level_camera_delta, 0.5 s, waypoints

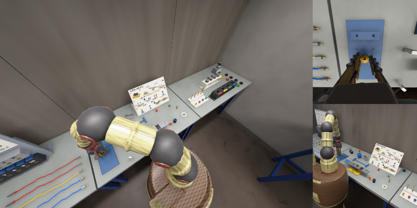R -421 905 218, -1 100 0, 81 0 58, 28. Base. Camera 1821, 1 78 63, 100 -1 0

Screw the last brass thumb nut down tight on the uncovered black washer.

R611443549500419499495 B500500500
